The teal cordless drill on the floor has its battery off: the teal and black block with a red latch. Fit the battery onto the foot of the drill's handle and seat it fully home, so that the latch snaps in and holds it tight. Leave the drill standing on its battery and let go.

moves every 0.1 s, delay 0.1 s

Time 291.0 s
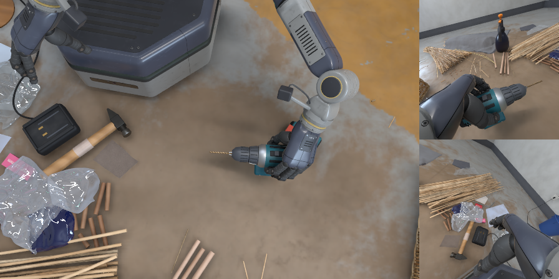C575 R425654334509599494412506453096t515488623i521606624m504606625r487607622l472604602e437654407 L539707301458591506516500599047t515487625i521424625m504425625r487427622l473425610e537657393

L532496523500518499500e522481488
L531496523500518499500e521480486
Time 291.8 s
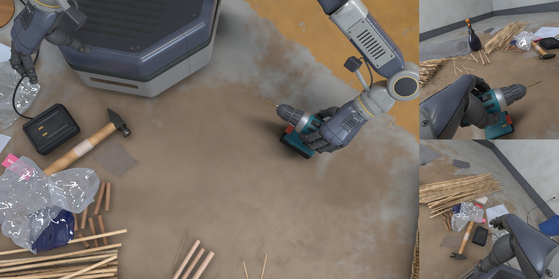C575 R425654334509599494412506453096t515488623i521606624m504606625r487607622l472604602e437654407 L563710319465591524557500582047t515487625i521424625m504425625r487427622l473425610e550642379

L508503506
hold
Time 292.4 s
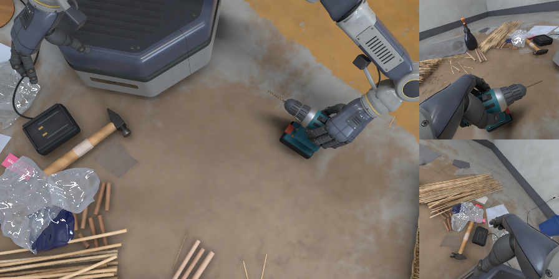C575 R425654334509599494412506453096t515488623i521606624m504606625r487607622l472604602e437654407 L566712321466591525560500580047t515487625i521424625m504425625r487427622l473425610e551641376

L497500499
L495504499501499499500
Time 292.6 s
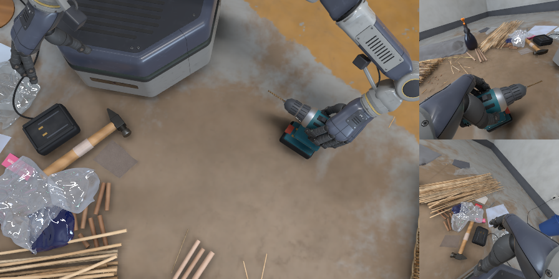C575 R425654334509599494412506453096t515488623i521606624m504606625r487607622l472604602e437654407 L566713321466591525560500580047t515487625i521424625m504425625r487427622l473425610e550641376

L496505499
L499504500500500500500
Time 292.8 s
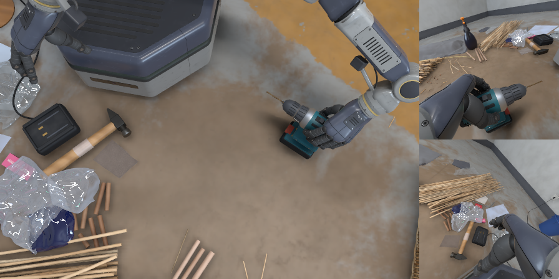C575 R425654334509599494412506453096t515488623i521606624m504606625r487607622l472604602e437654407 L565714321466591526559499581047t515487625i521424625m504425625r487427622l473425610e550642376

L500503500
L500502500
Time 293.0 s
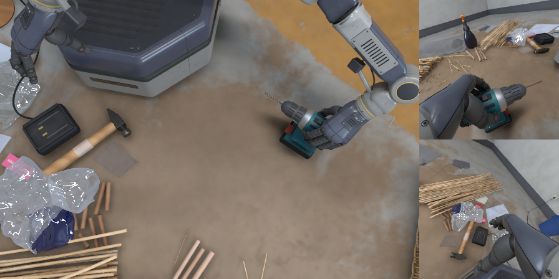C575 R425654334509599494412506453096t515488623i521606624m504606625r487607622l472604602e437654407 L565716321466590526560500580047t515487625i521424625m504425625r487427622l473425610e549642375

L500501499
L500501499m500509498r501505499l499500500
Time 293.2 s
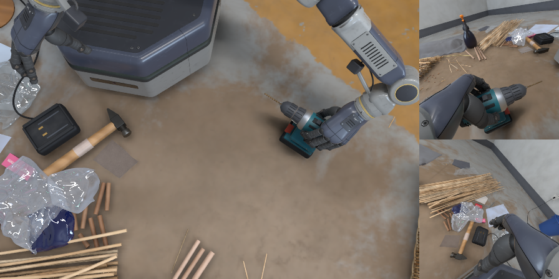C575 R425654334510599494412506453096t515488623i521606624m504606625r487607622l472604602e437654407 L565717321466590526560500580047t515487625i521424625m504425625r487427622l473425610e549642374

L500502500
L500502500
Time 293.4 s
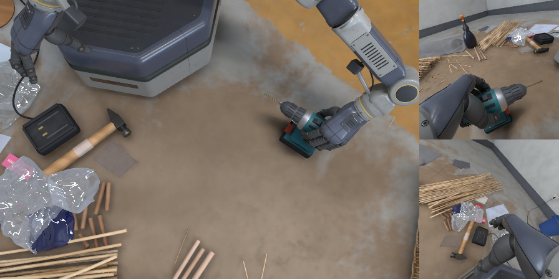C575 R425654334510599494412506453096t515488623i521606624m504606625r487607622l472604602e437654407 L565717321466590526560500580047t516487625i521424625m504426625r488428621l472425610e549642373

L500502500l501501500
L500501500
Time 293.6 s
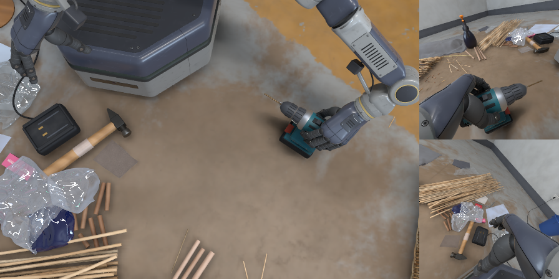C575 R425654334510599494412506453096t515488623i521606624m504606625r487607622l472604602e437654407 L565717321466590526560500580047t516487625i522424625m504426625r488428621l472425610e549642373

L500496500
L500489500
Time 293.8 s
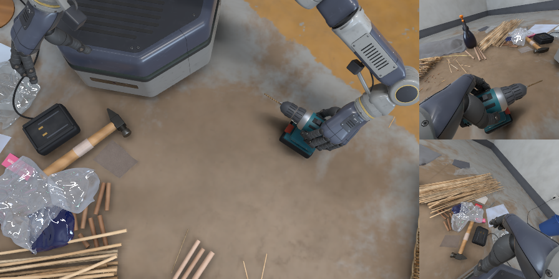C575 R425654334509599494412506453096t515488623i521606624m504606625r487607622l472604602e437654407 L565717321466590526560500580047t516487625i522424625m504426625r488428621l473425610e549642374

L500482500
R499499501 L500476500
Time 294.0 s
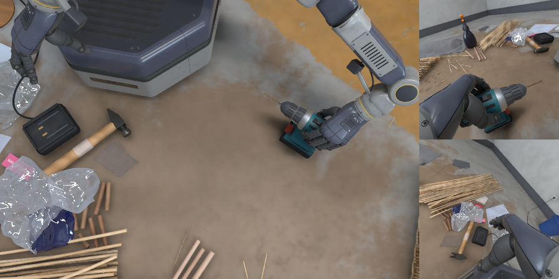C575 R425654334509599494412505453096t515488623i521606624m504606625r487607622l472604602e437654407 L565715321466590526560499580047t515487625i521424625m504425626r488427622l472425610e550642376

L500475500
L500475500
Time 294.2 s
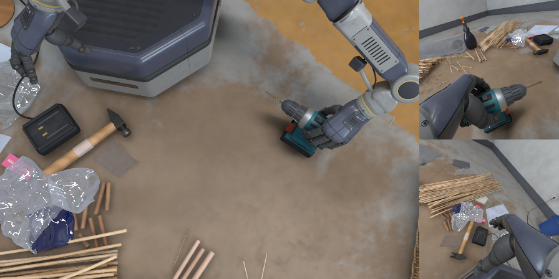C575 R425654334509599494412506453096t515488623i521606624m504606625r487607622l472604602e437654407 L565711321466591526560499580047t515487625i521424625m504425626r488427622l472425610e550642379

L501482500
hold
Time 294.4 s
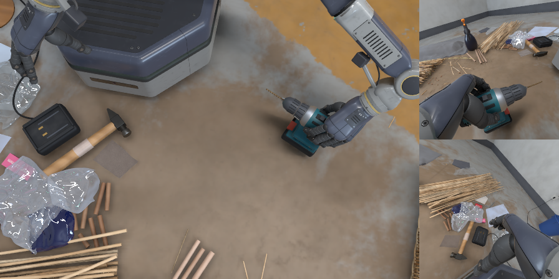C575 R425654334509599494412506453096t515488623i521606624m504606625r487607622l472604602e437654407 L565707321466591526559499580047t515487625i521424625m504425626r488427622l472425610e551642381

hold
hold
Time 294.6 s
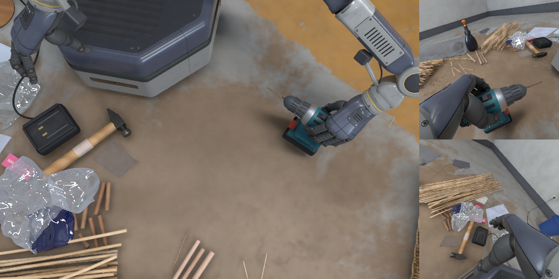C575 R425654334509599494412506453096t515488623i521606624m504606625r487607622l472604602e437654407 L565707321466590526559499580047t515487625i521424625m504425626r488427622l472425610e551642381

hold
hold
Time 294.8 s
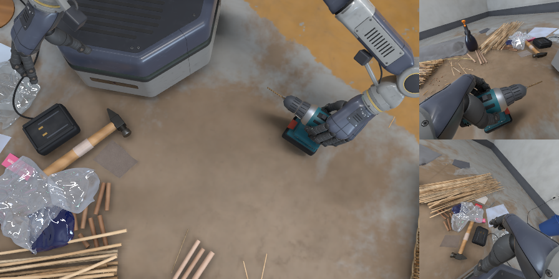C575 R425654334509599494412506453096t515488623i521606624m504606625r487607622l472604602e437654407 L565707321466590526559500580047t515487625i521424625m504425626r488427622l472425610e551642381

L500494499
hold
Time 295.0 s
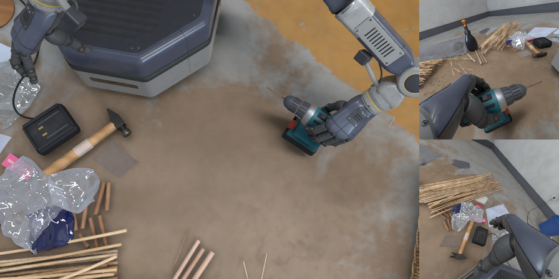C575 R425654334509599494412506453096t515488623i521606624m504606625r487607622l472604602e437654407 L565707321466590526559500580047t515487625i521424625m504425626r488427622l472425610e551642381

hold
hold
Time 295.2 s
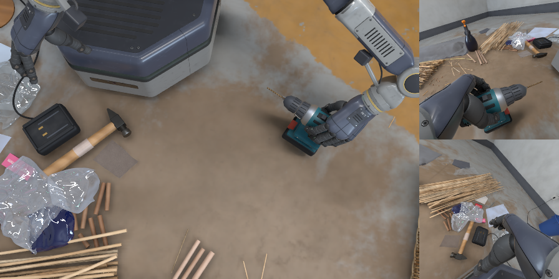C575 R425654334509599494412506453096t515488623i521606624m504606625r487607622l472604602e437654407 L565706321466590526560500580047t515487625i521424625m504425626r488427622l472425610e551642381

L490495492500496499500e498504506
L480495484500492499500e494510512
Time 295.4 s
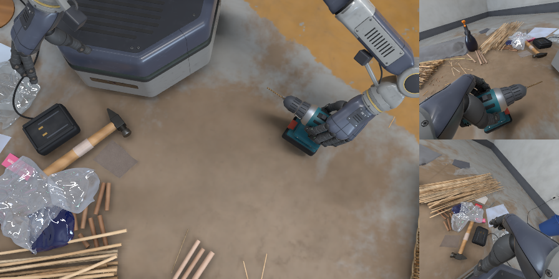C575 R425654334509599494412506453096t515488623i521606624m504606625r487607622l472604602e437654407 L563706320466591525558499582047t515487625i521424625m504426626r488427622l472425610e550642382

L472495478499487500500e489516516
L469495476499483500500e487519518
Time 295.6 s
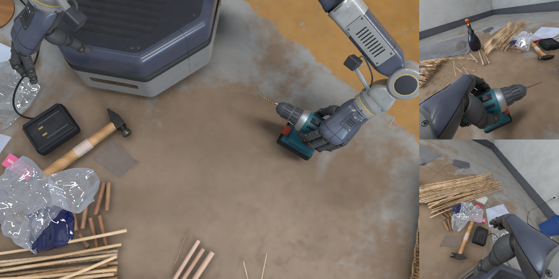C575 R425654334509599494412506453096t515488623i521606624m504606625r487607622l472604602e437654408 L555706314463591521547499588047t515487625i521424625m504425626r488427622l472425610e548646385

L467495474499482500500
L468495475500481500500
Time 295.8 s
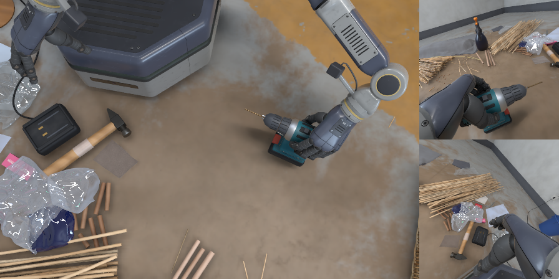C575 R425654334509599494412506453096t515488623i521606624m504606625r487607622l472604602e437654407 L548706308461591516535499594047t515487625i521424625m504425626r488427622l472425610e544650389

L469495475500481500500
L468495475499481500500
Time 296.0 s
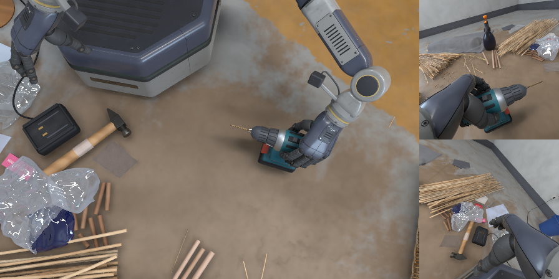C575 R425654334509599494412506453096t515488623i521606624m504606625r487607622l472604602e437654407 L541707302459591510521499598047t515487625i521424625m504425626r488427622l472425610e540654392

L468495475499481500500
L468495475499481500500e481514505
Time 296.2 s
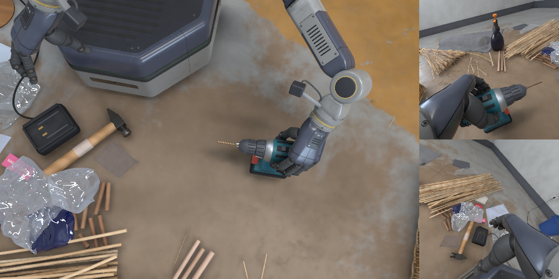C575 R425654334509599494412506453096t515488623i521606624m504606625r487607622l472604602e437654407 L536707298458591505510499599047t515487625i521424625m504425626r488427622l472425610e535658393

L469494475499481500500e482512502
L468494476500481500500e482512499
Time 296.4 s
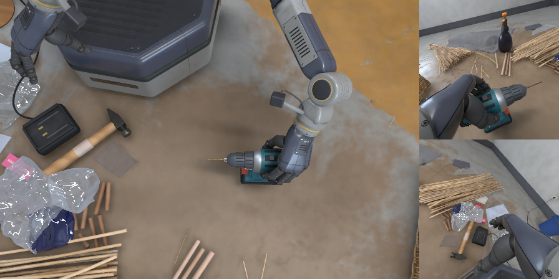C575 R425654334509599494412506453096t515488623i521606624m504606625r487607622l472604602e437654407 L529707293458591499496499600047t515487625i521424625m504425626r488427622l472425610e531661394

L467495476500481500500e481512496
L467495475499481500500e480512493
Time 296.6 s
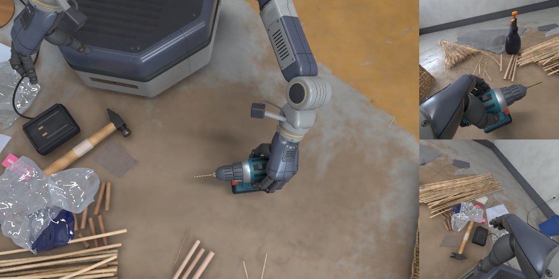C575 R425654334509599494412506453096t515488623i521606624m504606625r487607622l472604602e437654407 L522707287458591494482499598047t515487625i521424625m504425626r488427622l472425610e527664393

L467494475499481500500e479511489
L467494476499481500500e478510486
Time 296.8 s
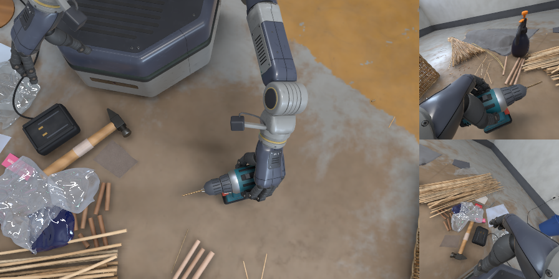C575 R425654334509599494412506453096t515488623i521606624m504606625r487607622l472604602e437654407 L512706280460590486465499594047t515487625i521424625m504425626r488427622l472425610e522666391

L468494476499481500500
L468495476500481500500t504467492l500500499
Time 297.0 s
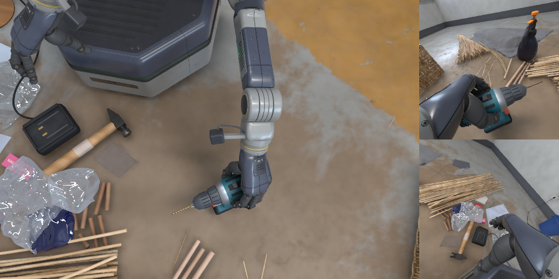C575 R425654334509599494412506453096t515488623i521606624m504606625r487607622l472604602e437654407 L505706274462590480452499588047t515487625i521424625m504425626r488427622l472425610e517668387

L468496476500481499500
L468496476500481499500
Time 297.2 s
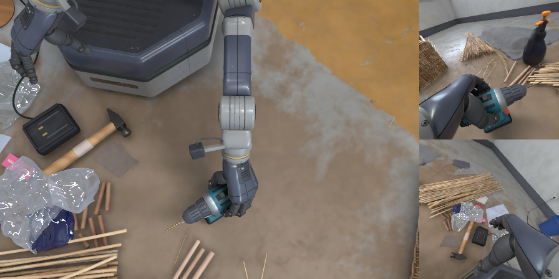C575 R425654334509599494412506453096t515488623i521606624m504606625r487607622l472604602e437654407 L498707269466591475440499580047t515487625i521424625m504425626r488427622l472424609e514669382

L468495475500481500500l500503500
L467494474500481500500
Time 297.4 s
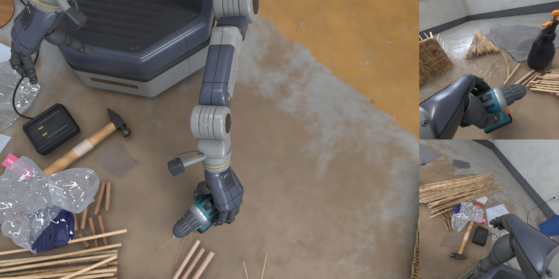C575 R425654334509599494412506453096t515488623i521606624m504606625r487607622l472604602e437654407 L491707263469591471430499571047t515487625i521424625m504426626r488427622l472425609e513668375

L465495474499481500500
L464496473499481500500e487482447
